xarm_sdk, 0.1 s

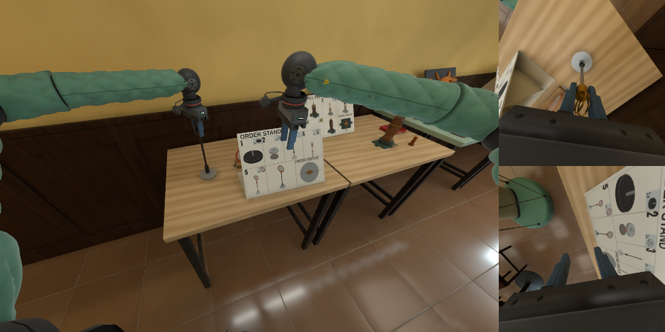R 641 -68 322, 0 0 -100, 95 30 -1, 46. L 786 297 257, 0 0 -100, 58 82 0, 21. Camera 148 10 618, 76 8 -64, 10 -100 0
right.set_servo_cartesian([640.5, -68.5, 322.4, -179.7, 0.0, 107.7])
right.set_gripper_position(355)
left.set_servo_cartesian([786.2, 297.3, 256.9, -180.0, 0.3, 144.6])
left.set_gripper_position(159)

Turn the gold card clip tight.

right.set_servo_cartesian([640.6, -68.6, 322.4, -179.7, 0.0, 107.7])
left.set_servo_cartesian([786.4, 298.1, 251.2, -179.9, 0.2, 144.1])
left.set_gripper_position(329)
